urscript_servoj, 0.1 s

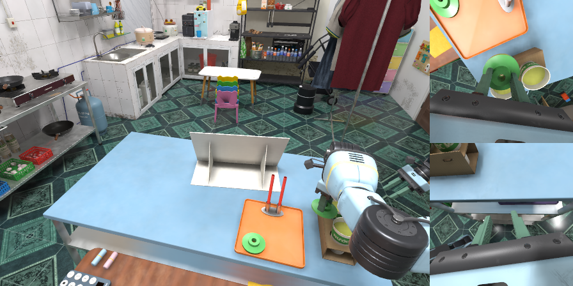R joints 46 33 -51 121 47 -68 1, 412 -37 915, 31 59 -75, 89 -46 0, 40. L joints 115 68 -103 112 92 -85 57, 423 355 1015, 0 0 -100, 22 -98 0, 36. Torso joints 486. Base. Camera 76 941 1627, 75 -37 -54, -44 -90 0
servoj([0.8007, 0.5780, -0.8923, 2.1173, 0.8184, -1.1889, 0.0089]) # right
rq_move(162) # right
servoj([2.0106, 1.1806, -1.7992, 1.9624, 1.6086, -1.4804, 0.9933]) # left
rq_move(171) # left
set_torso([0.486])
set_base([0.000, 0.000, 0.0000])

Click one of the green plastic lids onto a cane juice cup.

servoj([0.7967, 0.5775, -0.8944, 2.1127, 0.8181, -1.1848, 0.0068]) # right
servoj([2.0265, 1.1489, -1.7768, 1.9974, 1.6438, -1.5041, 1.0715]) # left
rq_move(189) # left
set_torso([0.487])
set_base([0.000, 0.000, 0.0002])
